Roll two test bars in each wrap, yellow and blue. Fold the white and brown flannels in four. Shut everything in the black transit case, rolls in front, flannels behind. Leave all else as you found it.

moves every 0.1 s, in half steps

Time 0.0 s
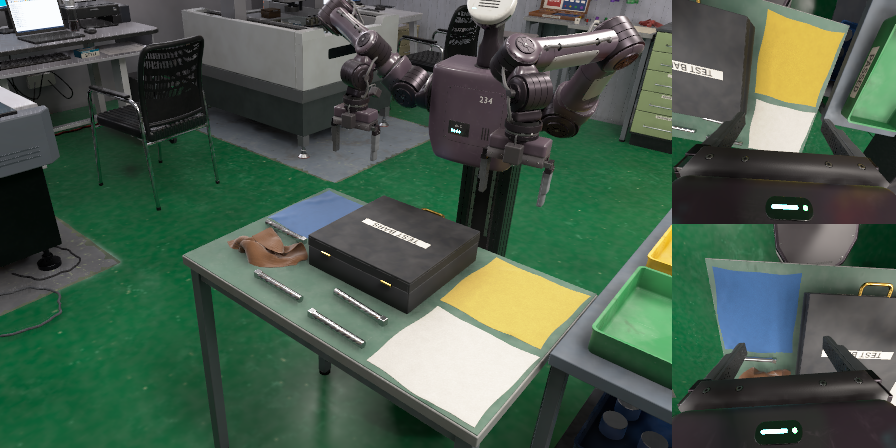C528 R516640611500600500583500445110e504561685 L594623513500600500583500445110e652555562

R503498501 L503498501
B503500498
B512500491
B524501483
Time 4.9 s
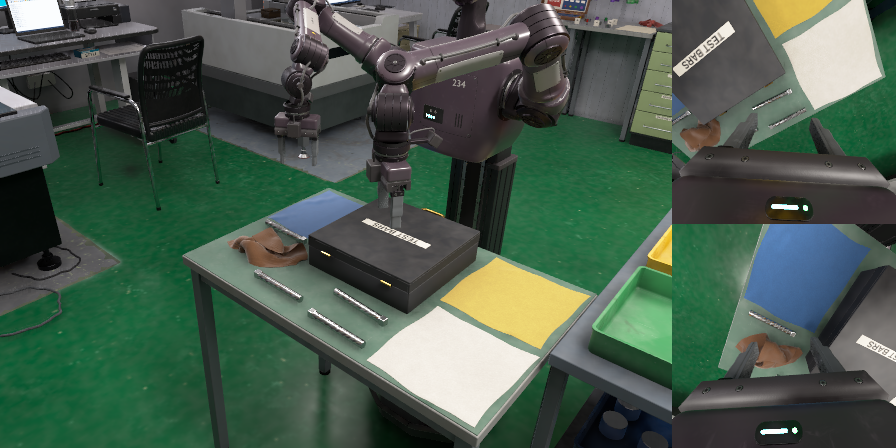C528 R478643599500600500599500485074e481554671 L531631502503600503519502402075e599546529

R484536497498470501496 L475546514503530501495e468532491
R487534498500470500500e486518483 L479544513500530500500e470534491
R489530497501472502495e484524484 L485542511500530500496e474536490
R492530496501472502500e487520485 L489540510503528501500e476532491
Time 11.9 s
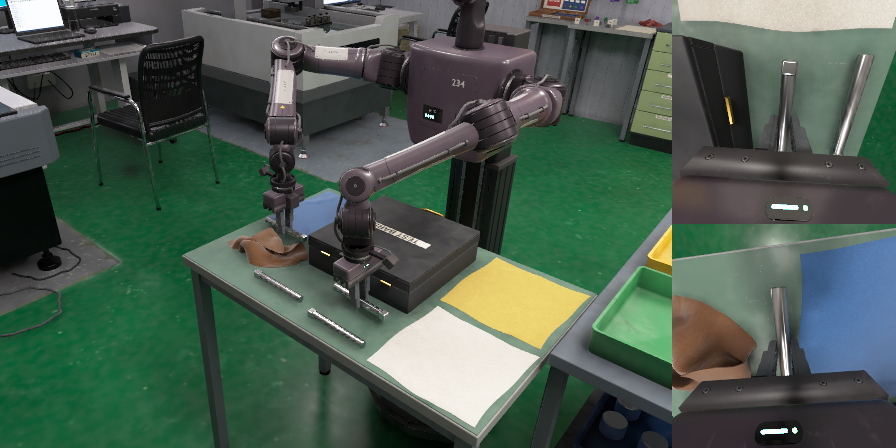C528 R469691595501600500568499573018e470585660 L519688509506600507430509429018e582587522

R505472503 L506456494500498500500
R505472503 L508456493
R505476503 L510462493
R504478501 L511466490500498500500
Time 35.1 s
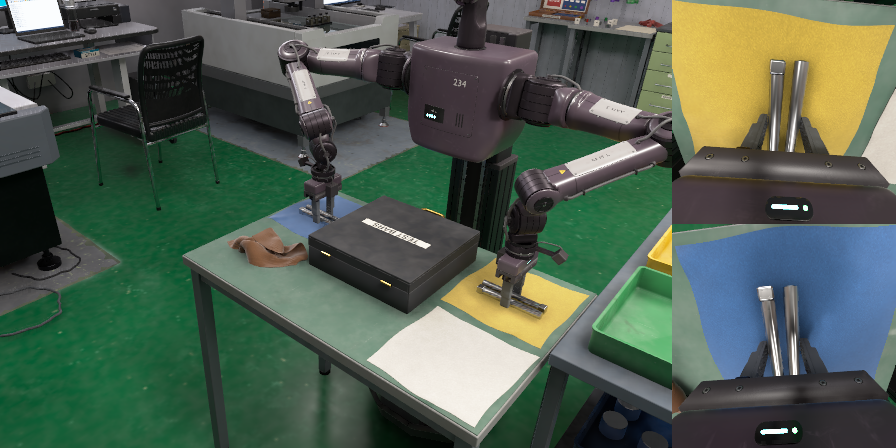C528 R495693617500600500567500574046e472592679 L607693520500600501433501426046e674593523

R501498502500500500496 L503498501498500501496
hold
L501500502
hold
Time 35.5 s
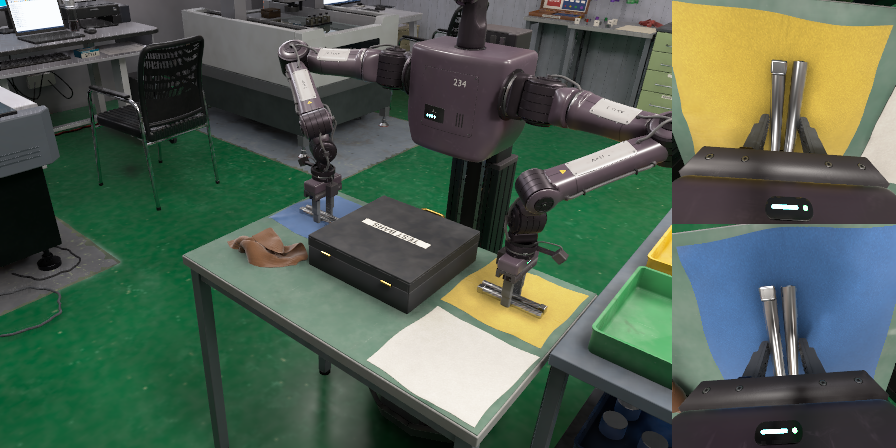C528 R495693617500600500567500574042e472592679 L607693520500600500433500426042e674593523

R500500500498500501497 L501500502500500500497
hold
R501498502500500500500
L501498502500500500497
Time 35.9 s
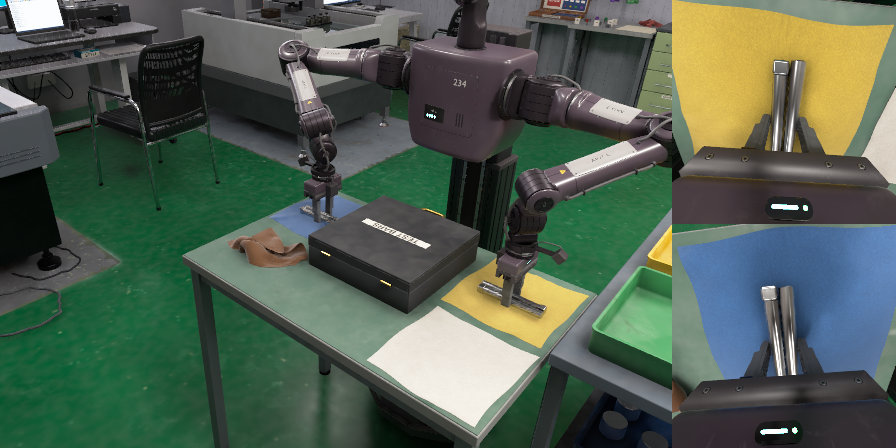C528 R494693617500600500567500574039e472592680 L607693520500600500433500426037e674593523

R501500502500500500497
hold
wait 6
R501500502500500500513 L501498502500500500513
hold
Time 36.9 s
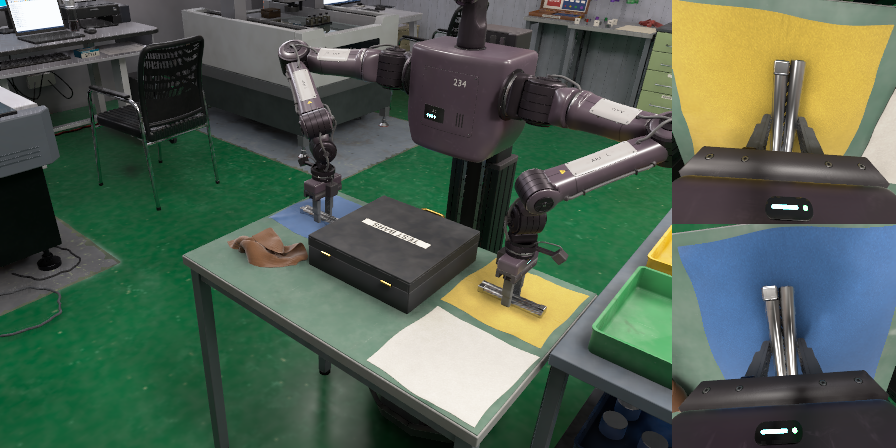C528 R494693617500600500567500574037e472592680 L607693520500600500433500426037e674593523

hold
hold
hold
hold
hold
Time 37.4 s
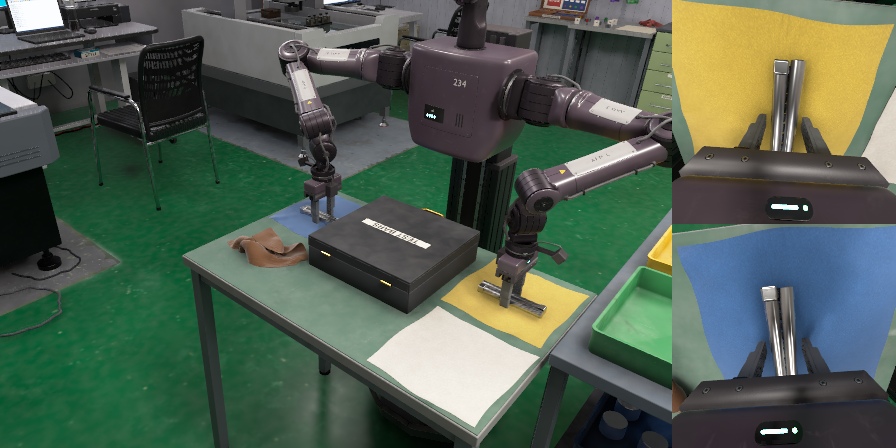C528 R494693617500600500567500574050e472592680 L607693520500600500433500426050e674593523

hold
R501496502 L502496499
R501492502 L500490500
R500484500 L498480501
R500476500 L496472499
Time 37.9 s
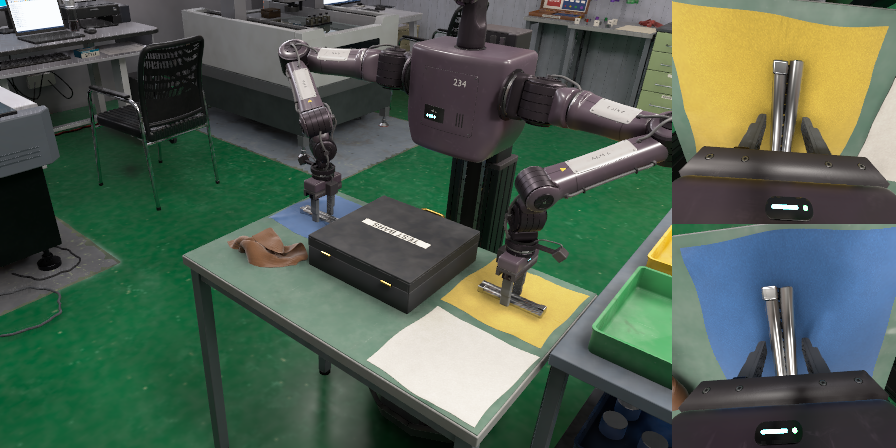C528 R494692617500600500567500574050e473591680 L607691520500600500433500426050e675593523

R499470498500500500497e500484500 L495466497500500500497e498498501
R499468498 L493462498e500498500
R499468496 L493460498
R499470496 L491462497
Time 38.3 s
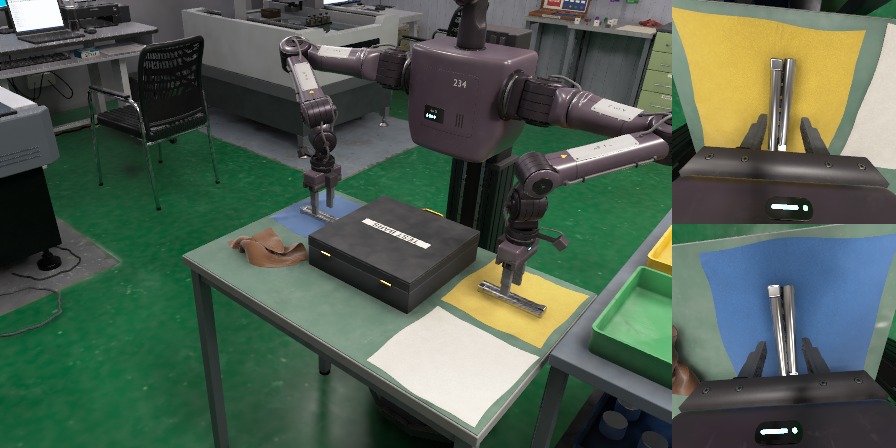C528 R494685616500600500567500574050e473589681 L605683519500600500433500426047e675593524

R498472494500500500495 L484464497
R499474490 L477468499
R500476479 L460468500500500500497
R497476472 L444468501
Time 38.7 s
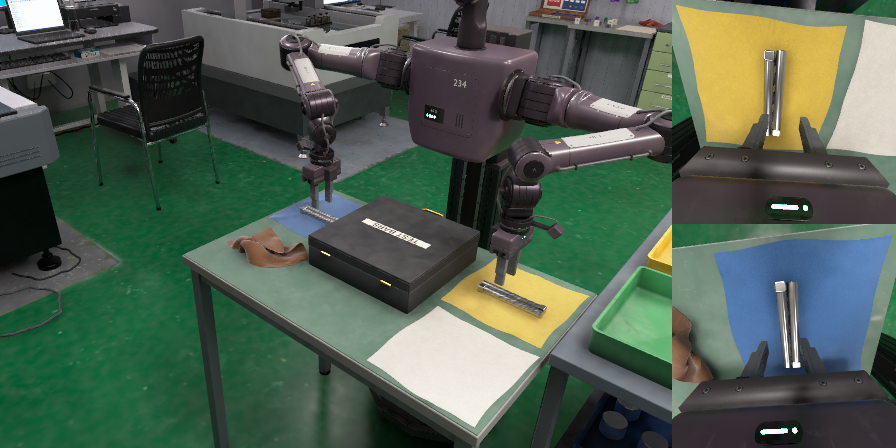C528 R494679613500600500567500574045e472587679 L600676518500600500433500426044e670590520

R497474465 L432468503
R498474461 L424468506e420458461
R499476458500500500497e494476456 L418468505e409442464
R497478459e497466453 L418468505e405440474
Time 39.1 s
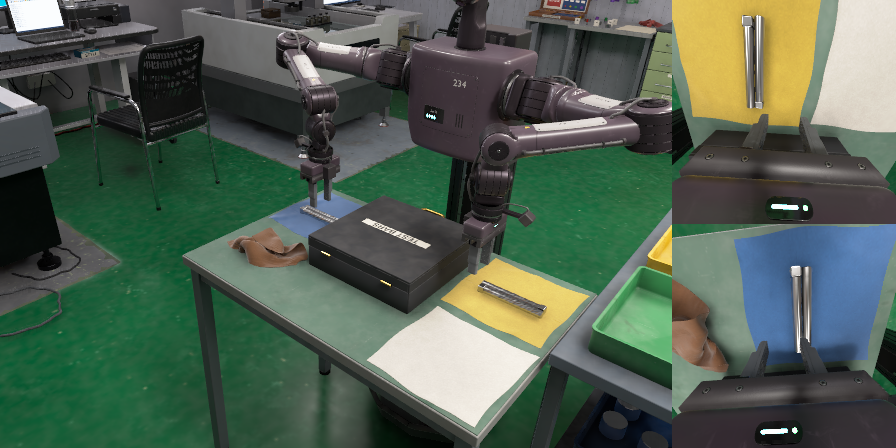C528 R493674605500600500567500574045e471583671 L583669519500600500433500426044e653582512

R498480463e499470456 L425472507500500500497e419448484
R500482466e499480465 L435478506e428466492
R500486473 L449482504e444480495
R500490481 L463488503e461482498
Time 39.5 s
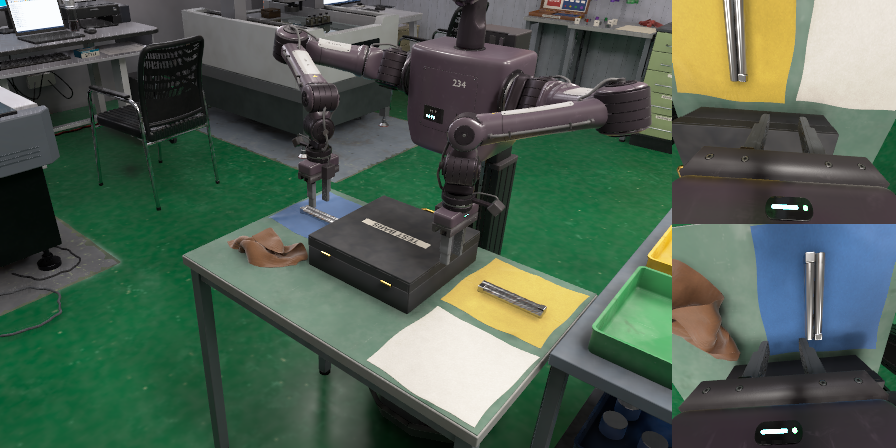C528 R492670597500600501567499574042e471578663 L568664519501600500433501426041e637573510

R501494489 L480494504e475486500
L492496502
hold
L503498501
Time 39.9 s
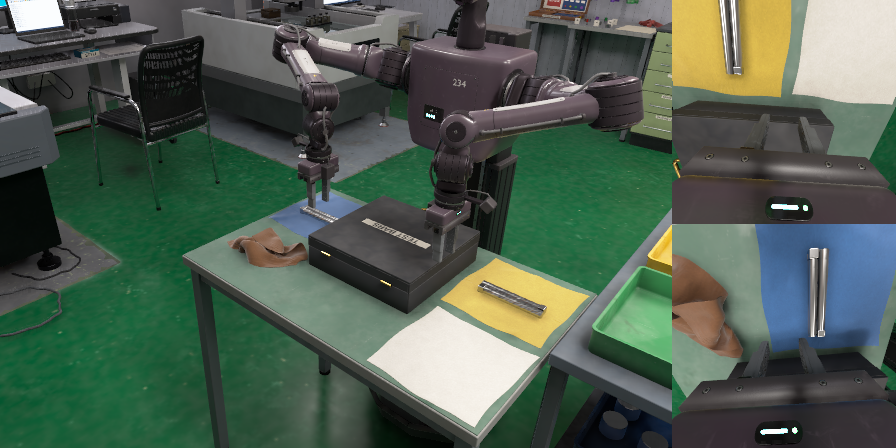C528 R492670595500600500567500574042e471577661 L565663520501600500433500426041e634571510

hold
B499497500
B496490500
B492479501
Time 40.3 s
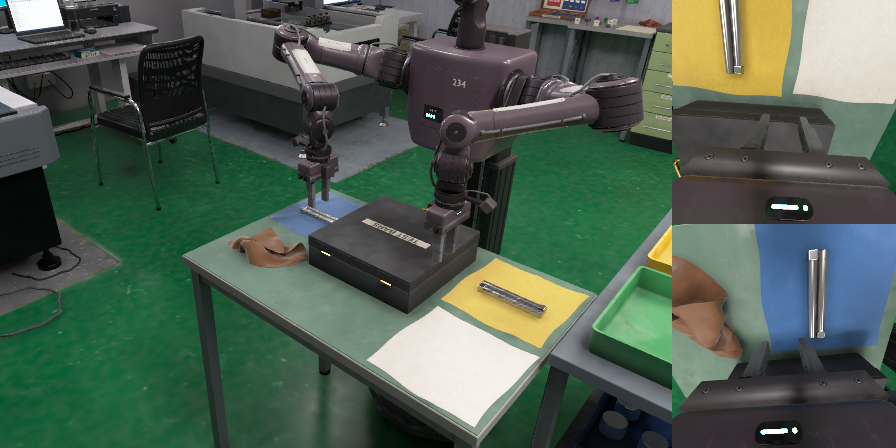C528 R492670596500600501567499574042e470577663 L565664521500600501433501426041e634571511

R499498509498500501500 B487467502
B483458502
B480450502
R499500503 B479445502
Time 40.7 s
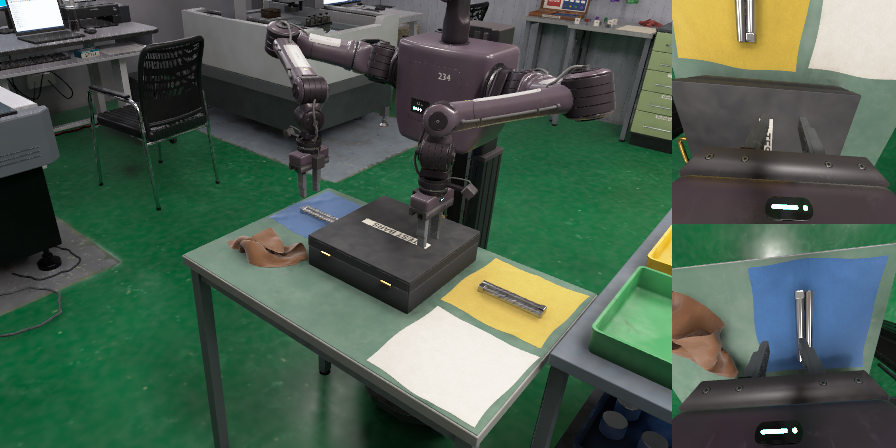C528 R484670614500600500566500575042e462577680 L557663538500600500434500425041e626571528

B478442502
B477441502
B477441502
B478444502
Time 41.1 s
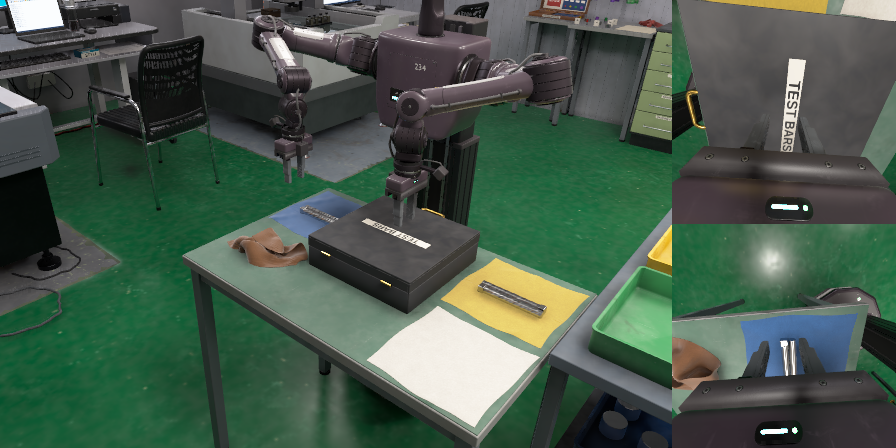C528 R471670638500600500566500575042e449577704 L545663563501600500434500425041e614571553

R503498501 B480450502
L502500499 B484458502
B487467502
B491477501
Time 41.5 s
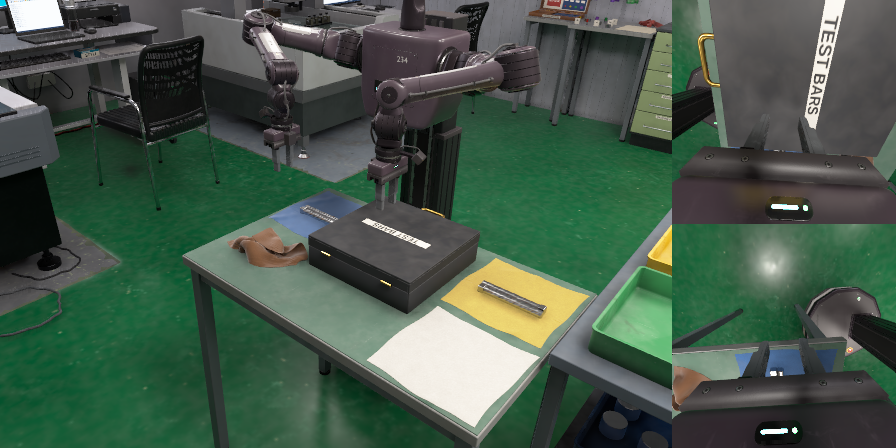C528 R462670656500600500566500576042e440577721 L536663582501600500434500424041e606571572

L505500496501500502500 B495488500
L504500499
hold
hold
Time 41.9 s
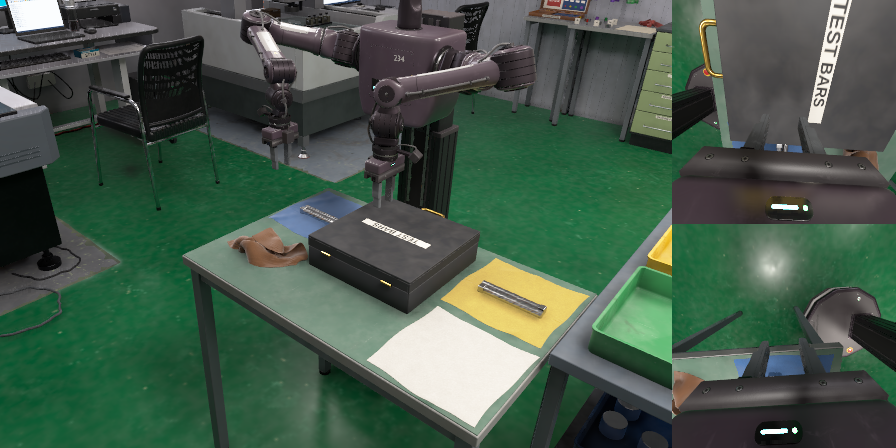C528 R461670658500600500565500576042e438577724 L535664584500600500435500424041e605572575

hold
hold
hold
hold
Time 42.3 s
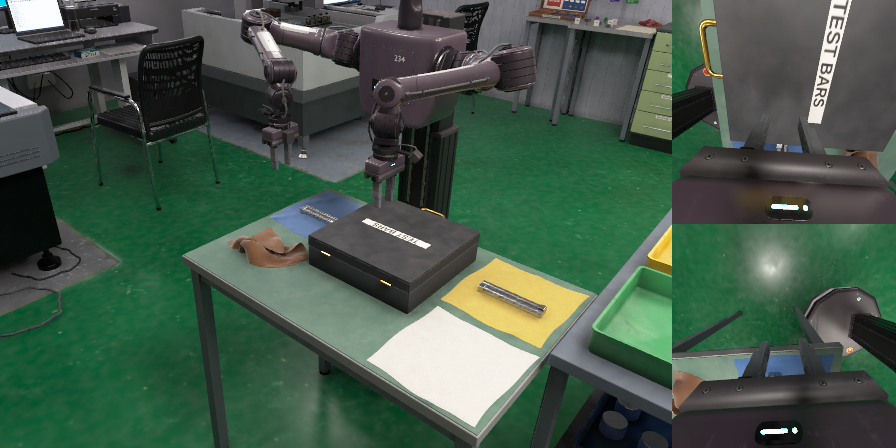C528 R461670659500600500566500576042e438577724 L535663584500600500434500424041e605571575

hold
R507500481 L483500506
R510502459 L462500512
R510506446 L450504514
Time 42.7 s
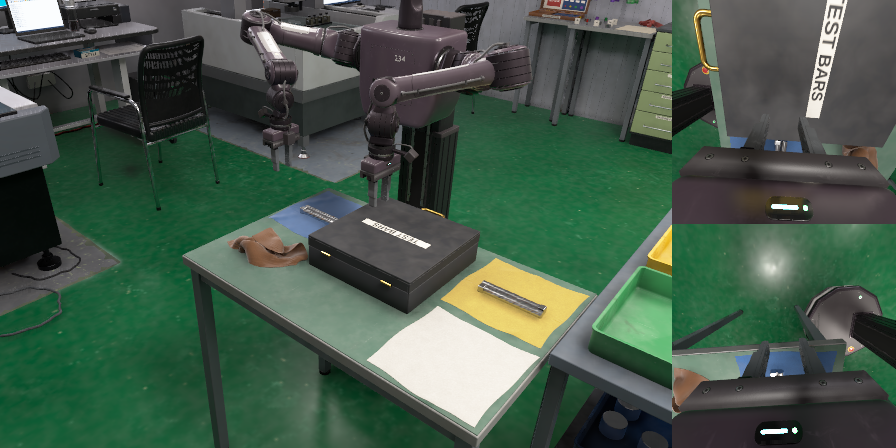C528 R462670656500600500565500576042e438577719 L532663585500600500434500424041e600571575

R511508442500502500500 L444506516500502500500
R514508439 L443506518
R514508439 L443506518
R513510437 L442506516
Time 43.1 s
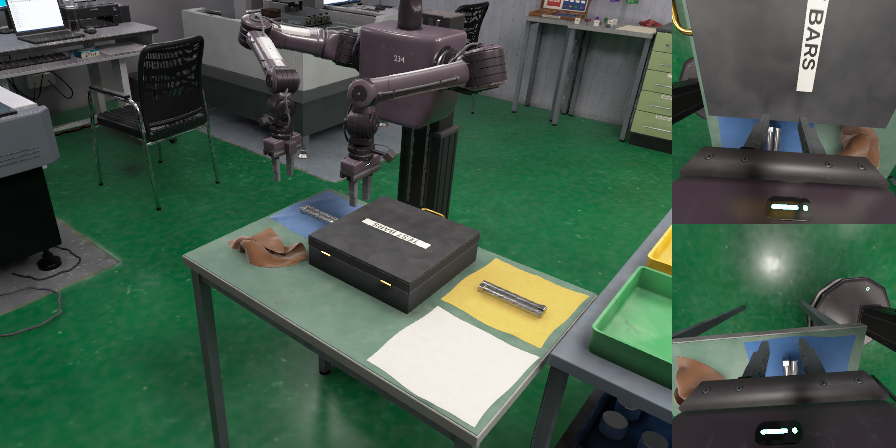C528 R464672640500600500566500575042e440577705 L518665589500600500434500425041e586571575

R512512439 L444508514e437500512
R511512444e519506441 L447512513
R511512450e519506448 L453512511500502500500
R508514460498502501500e518508457 L463512508
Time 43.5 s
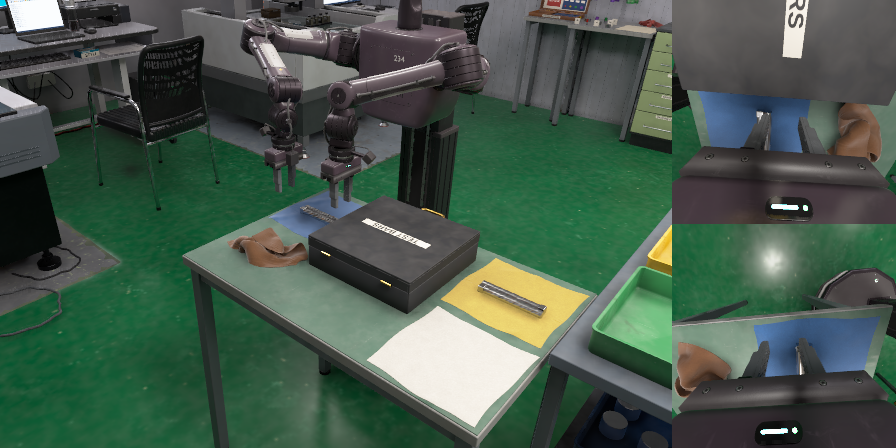C528 R466675628500600500566500575042e444579692 L506668591501600500433501425041e574572578

R505514469 L472514503
R503518476 L479520500
R504522480 L482526497
R503526484500500500500 L486538496
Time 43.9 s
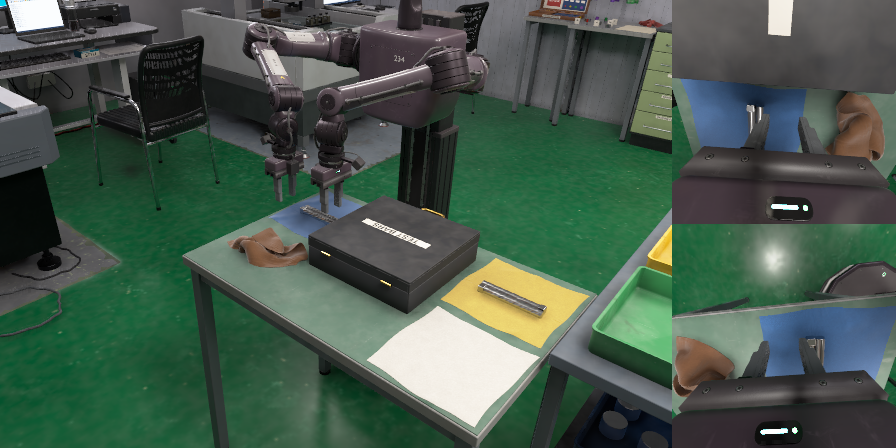C528 R467679621500600500567500574042e446581686 L501672591501600500433501426041e568575579

R501530485 L489546497
R500532485 L489550497
R501532489 L491552497
R501530491 L491550499
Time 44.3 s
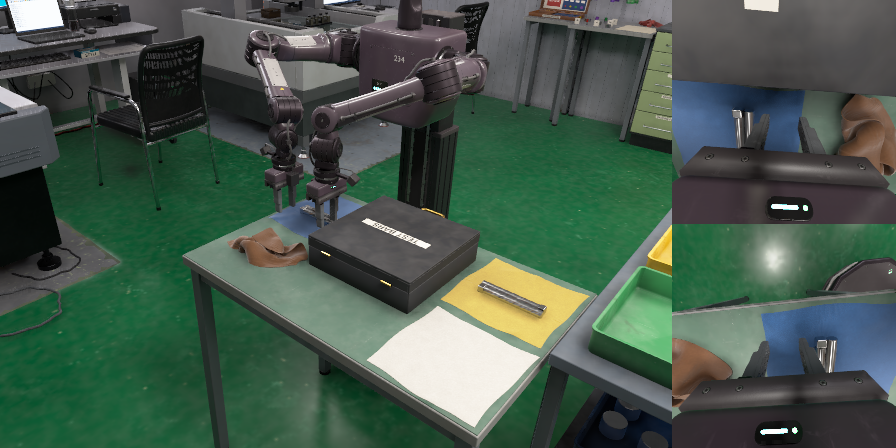C528 R467687618500600500567500574042e448585682 L498684590501600500433501426041e563581580

R503526495 L493542498
R501518496 L496530499499500503500
R501512497 L498520501
hold
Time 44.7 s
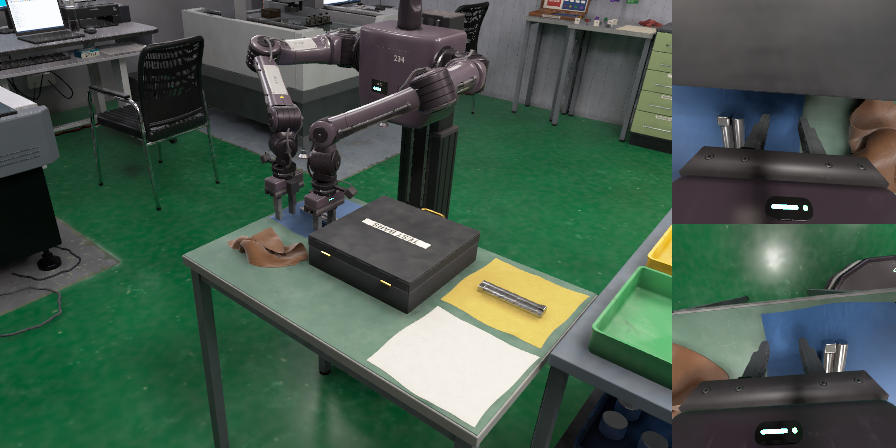C528 R467691617500600500567500574042e449588680 L496691590500600500433500426041e561586580

hold
L501498502
hold
R501500502
R503502501 L503502501
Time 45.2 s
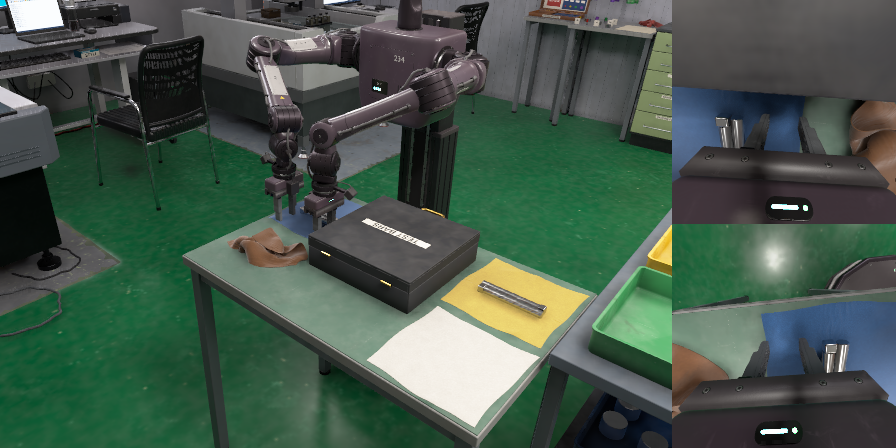C528 R467692617500600500567500574042e449589680 L496692590500600500433500426041e561586580

R503506503 L503506501
R503508503 L503508501
R501508504 L503508503
R503506503 L503506503
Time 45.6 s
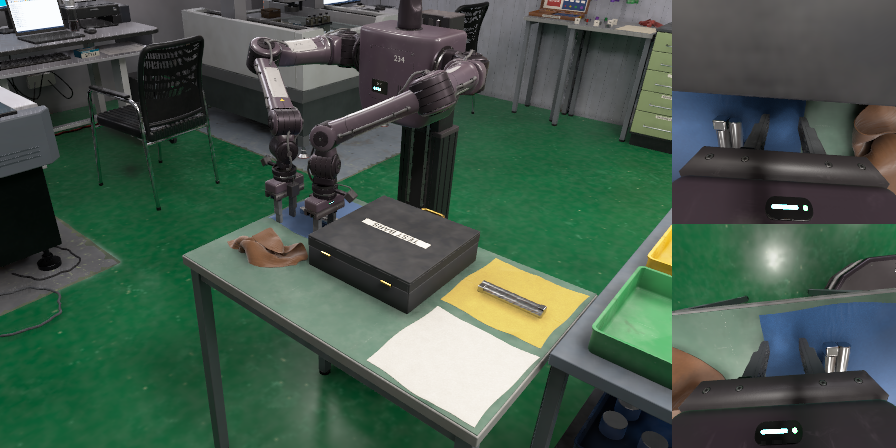C528 R467694617500600500567500574042e449590680 L497694590500600500433500426041e561587580

R503506503 L503506503
R503504503500500500497 L503504503e491498505
R503506503 L503506503500500500497e491498505
Le496504501
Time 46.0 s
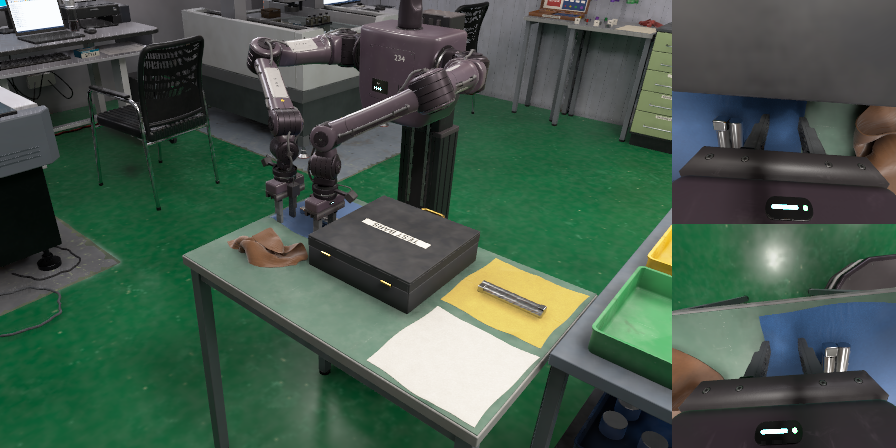C528 R467694617500600500567500574039e449590680 L497694590500600500433500425041e560586581

hold
L503506501500500500496
hold
L503506501500500500503
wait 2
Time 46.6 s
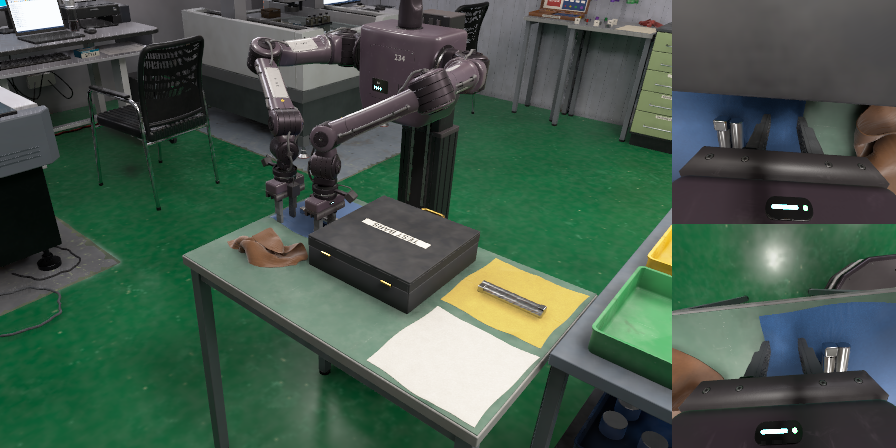C528 R467694617500600500567500574039e449590680 L497694590500600500433500425037e560587581

hold
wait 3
R501506502500500500497 L503504501500500500497
R501504502500500500496 L503504501500500500495
hold
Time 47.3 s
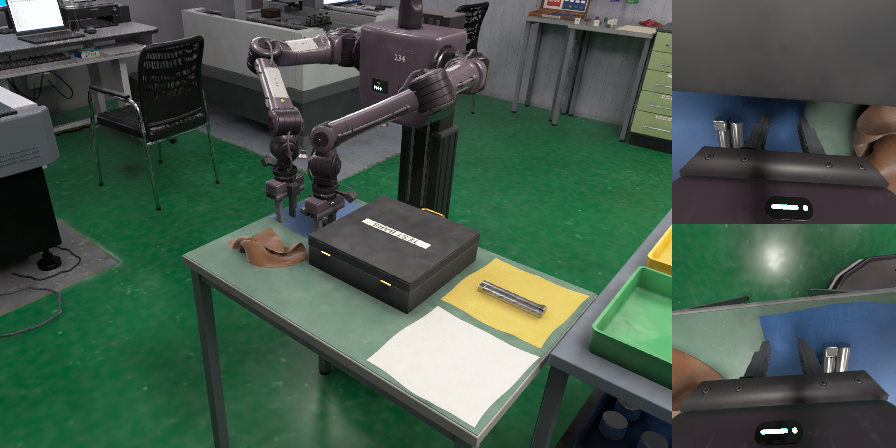C528 R467694617500600500567500574039e449590680 L497694590500600500433500425039e560587581

L503502501
hold
hold
hold
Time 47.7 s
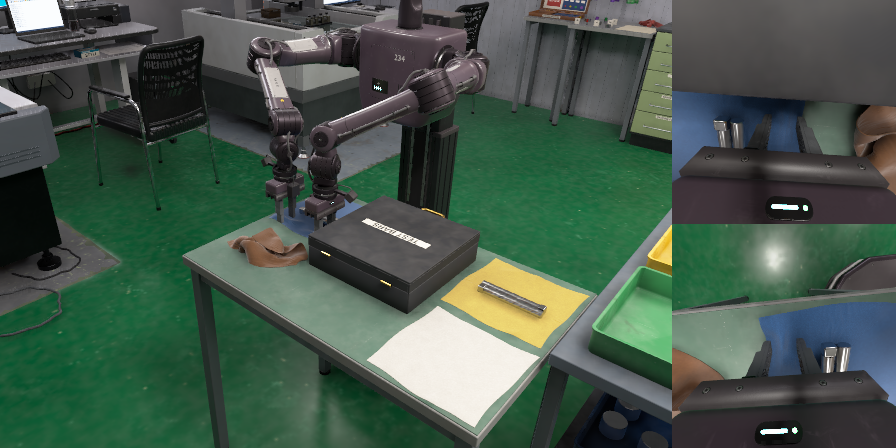C528 R467694617500600500567500574035e449590680 L497694590500600500433500425035e561587581

R503502503500500500497 L503502501500500500497
hold
hold
hold
R501502504500500500495 L503502501500500500495
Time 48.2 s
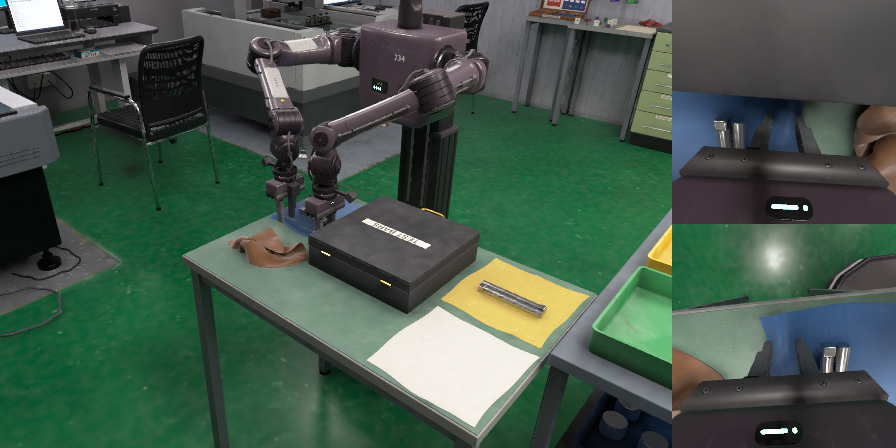C528 R467694617500600500567500574032e449590680 L497694590500600500433500425032e561587581

R503502503 L503502503
R504502505500500500495 L506502504500500500495
R504502507 L506502504
R504502507502500499494 L506502504500500500494
